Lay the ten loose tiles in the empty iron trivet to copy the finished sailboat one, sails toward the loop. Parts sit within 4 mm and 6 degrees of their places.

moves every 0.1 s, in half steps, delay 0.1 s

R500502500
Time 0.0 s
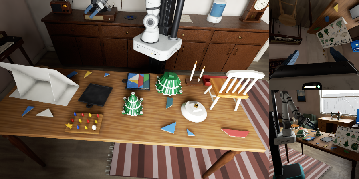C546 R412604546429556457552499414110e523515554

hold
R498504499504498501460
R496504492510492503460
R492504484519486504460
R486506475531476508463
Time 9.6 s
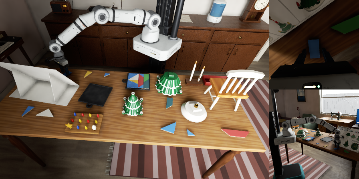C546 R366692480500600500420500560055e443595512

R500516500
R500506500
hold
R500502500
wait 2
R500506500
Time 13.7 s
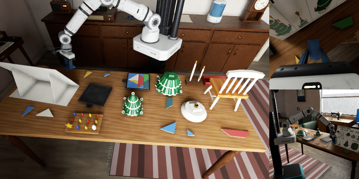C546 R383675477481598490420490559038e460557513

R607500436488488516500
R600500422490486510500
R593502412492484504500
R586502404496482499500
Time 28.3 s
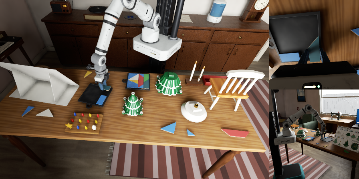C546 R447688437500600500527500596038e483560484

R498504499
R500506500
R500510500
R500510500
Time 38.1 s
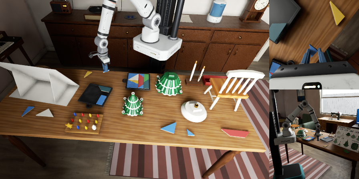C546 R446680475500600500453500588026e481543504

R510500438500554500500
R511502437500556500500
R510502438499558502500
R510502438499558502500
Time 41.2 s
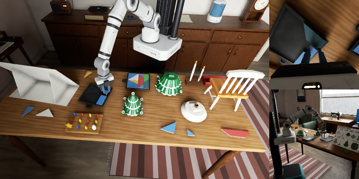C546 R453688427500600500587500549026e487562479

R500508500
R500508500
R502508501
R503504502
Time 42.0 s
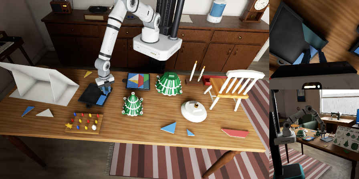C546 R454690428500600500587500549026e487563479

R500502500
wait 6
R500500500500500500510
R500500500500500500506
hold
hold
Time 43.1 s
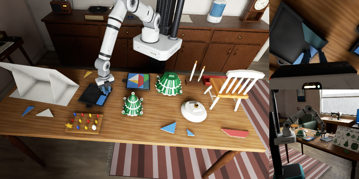C546 R454690427500600500587500549032e487563479

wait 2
R500496500
R500486500
R502464497500502500500
R509440491500504500519
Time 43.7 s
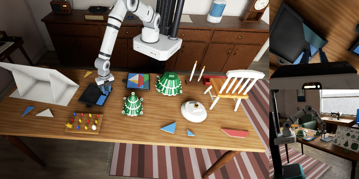C546 R454687427500600500588500548032e488560480

R519414474500510500500
R530400458500516500500
R544398435500526500500
R557406418500532500500
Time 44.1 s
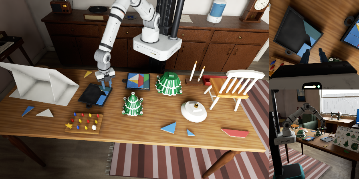C546 R458668421500600500592500540032e496552482

R566426405500538500500
R568450401501540498500
R561476411501536498500
R551494426500530500500
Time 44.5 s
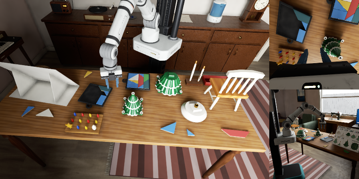C546 R472654401500600500599500513050e504555476

R536502450498522499500
R522502469498514499500
R508502486
R503502495500502500500
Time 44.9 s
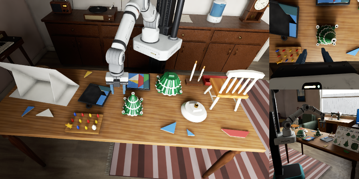C546 R479653391500600500600500499051e507560471

hold
hold
hold
B501500499
B505500496
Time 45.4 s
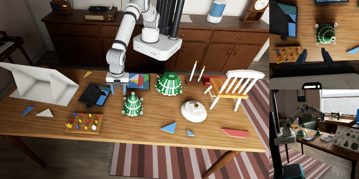C546 R479653390500600500600500498051e507560471

B510500490
B516500483
B521499476
R497504500 B526499470
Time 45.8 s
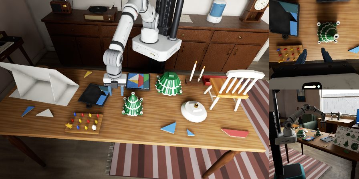C546 R473653388500600500600500497051e500560467

B531498466
B535497461
R497502500 B539496457
B541495456
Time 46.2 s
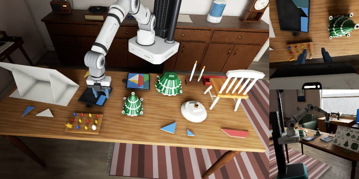C546 R449653383500600500599500488051e482560460

B544494457
B546493459
B548492462
B548491463
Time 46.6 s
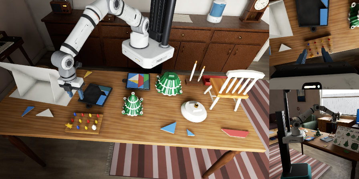C546 R414653383500600500597500475051e457560453

B548489466
B547488468
B545487468
B542487466
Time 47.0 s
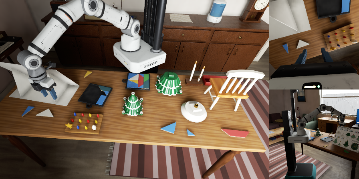C546 R380654383501600500593499464051e432559448

B537485466
B531483467
B525481471
B524476495
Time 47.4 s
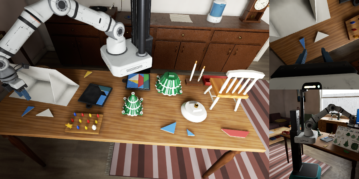C546 R346655390502600500587499451051e415554448

R511498495500500503500 B521474500
R494510498 B516474496
B510474498
B504473502
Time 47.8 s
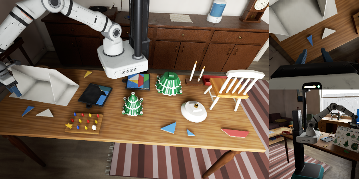C546 R336654389501600500586499449051e406554446

R523490495
hold
hold
hold
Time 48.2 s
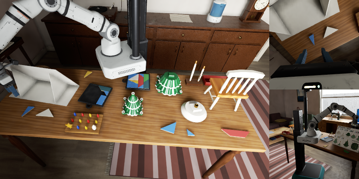C546 R336653389500600500586500449051e407553445

hold
hold
hold
hold
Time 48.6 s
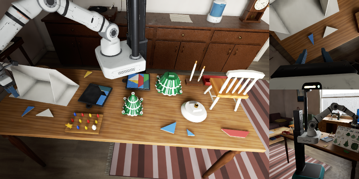C546 R337653388500600500586500450051e407553445

hold
hold
R505504503 B500500500
R504512508
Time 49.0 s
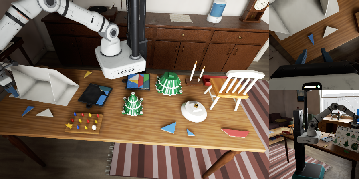C546 R337653387500600500586500450051e407553445

R498532516
R501548523
R498572530
R492594531
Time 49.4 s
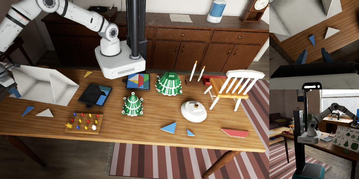C546 R336660391500600499586500450051e404555445

R497602525500502500500
R501598516
R504582508
R502562504
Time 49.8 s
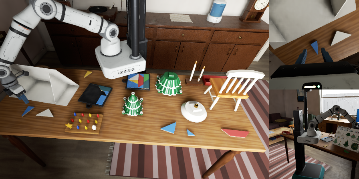C546 R336681396500600500586499449051e398564443

R503536500
R504518498
R504506498
hold
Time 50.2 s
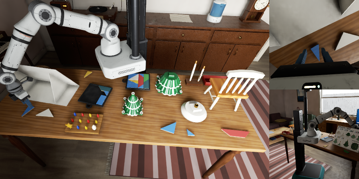C546 R335688396500600499586500449051e397567442

hold
hold
hold
R506500499
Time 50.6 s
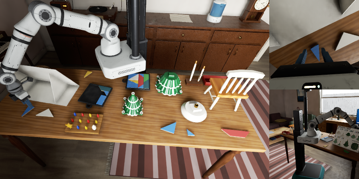C546 R335688396500600499586500449051e397567442

hold
hold
hold
hold
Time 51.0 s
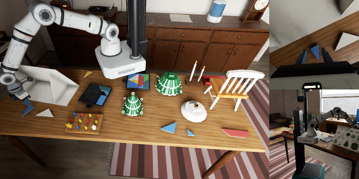C546 R336688396500600499586500449051e397567442

hold
hold
R504504498
R504506498
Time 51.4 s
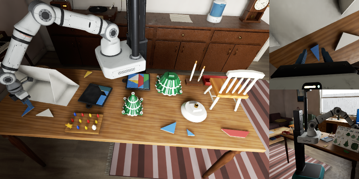C546 R336688396500600499586500449051e397567442

R504514498
R504520498
R504524498502500501500
R504522498
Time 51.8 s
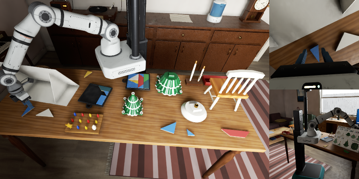C546 R336691396500600499586500449051e396570441

R504516501
R504510501
hold
hold
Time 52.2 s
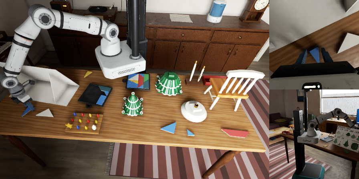C546 R336694396500600500586500449051e396571440

R503500500500500500473
hold
hold
hold
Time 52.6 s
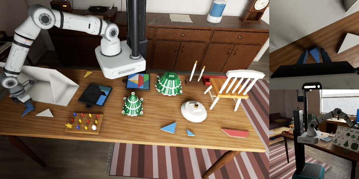C546 R336694396500600500586500449036e396571440

hold
hold
hold
hold
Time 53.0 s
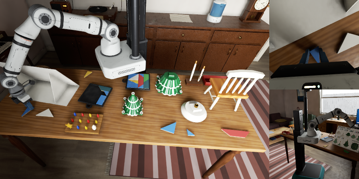C546 R336694396500600500586500449033e396571440

R503496500
R504486498
R507464497500498503500
R513442495498494503500
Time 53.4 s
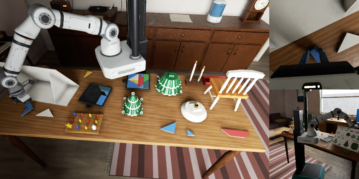C546 R336692396500600500586500450033e397568441

R528418488495482507500
R544408480492468511500
R567416465488448516500
R587434454488434521500
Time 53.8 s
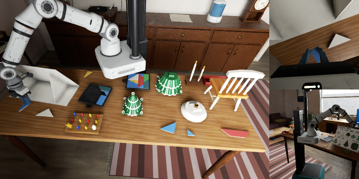C546 R342674393494600494594504466033e408552445

R601460442488422523500
R610482436489414526500
R614496434490410527500
R617500436494412525500
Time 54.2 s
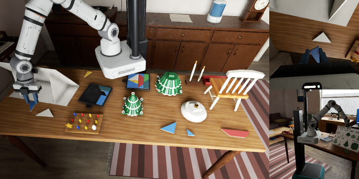C546 R364666380485596478595521523033e423542444

R622502443500412524500
R627502450504414522500
R630502466506418519500
R632502484510422517500
